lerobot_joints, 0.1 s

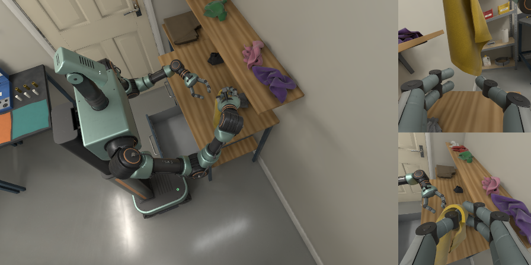R joints 46 9 111 68 -103 52, 555 -78 1330, 34 83 -44, 93 -24 26, 0, tips 0 -7 146, 12 5 147, -12 5 147. L joints 4 20 104 93 -68 1, 520 120 1086, 37 -92 -17, -89 -29 -37, 34, tips 0 26 145, 12 -25 147, -12 -24 146. Torso joints 807. Base. Camera 274 -607 2148, 11 43 -90, 93 -36 -6
{"right_j1.pos": 45.9, "right_j2.pos": 8.5, "right_j3.pos": 110.6, "right_j4.pos": 68.0, "right_j5.pos": -102.9, "right_j6.pos": 51.6, "right_grip.pos": 0, "right_thumb_x.pos": 0.0, "right_thumb_y.pos": -6.9, "right_thumb_z.pos": 145.7, "right_index_x.pos": 11.5, "right_index_y.pos": 4.5, "right_index_z.pos": 147.4, "right_middle_x.pos": -11.5, "right_middle_y.pos": 4.7, "right_middle_z.pos": 146.8, "left_j1.pos": 4.3, "left_j2.pos": 20.5, "left_j3.pos": 103.8, "left_j4.pos": 93.1, "left_j5.pos": -68.0, "left_j6.pos": 1.3, "left_grip.pos": 27, "left_thumb_x.pos": 0.0, "left_thumb_y.pos": 26.0, "left_thumb_z.pos": 145.4, "left_index_x.pos": 11.5, "left_index_y.pos": -24.9, "left_index_z.pos": 146.7, "left_middle_x.pos": -11.5, "left_middle_y.pos": -24.5, "left_middle_z.pos": 146.2, "t1.pos": 807.3, "forward.pos": 0.0, "left.pos": 0.0, "turn_left.pos": 0.0}

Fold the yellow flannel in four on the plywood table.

{"right_j1.pos": 46.0, "right_j2.pos": 8.5, "right_j3.pos": 110.6, "right_j4.pos": 68.0, "right_j5.pos": -102.9, "right_j6.pos": 51.6, "right_grip.pos": 0, "right_thumb_x.pos": 0.0, "right_thumb_y.pos": 16.7, "right_thumb_z.pos": 132.2, "right_index_x.pos": 11.5, "right_index_y.pos": -15.0, "right_index_z.pos": 137.0, "right_middle_x.pos": -11.5, "right_middle_y.pos": -13.1, "right_middle_z.pos": 137.3, "left_j1.pos": 4.3, "left_j2.pos": 20.5, "left_j3.pos": 103.8, "left_j4.pos": 93.1, "left_j5.pos": -68.0, "left_j6.pos": 1.3, "left_grip.pos": 26, "left_thumb_x.pos": 0.0, "left_thumb_y.pos": 25.6, "left_thumb_z.pos": 145.4, "left_index_x.pos": 11.5, "left_index_y.pos": -25.6, "left_index_z.pos": 146.7, "left_middle_x.pos": -11.5, "left_middle_y.pos": -24.2, "left_middle_z.pos": 146.2, "t1.pos": 807.3, "forward.pos": 0.0, "left.pos": 0.0, "turn_left.pos": 0.0}
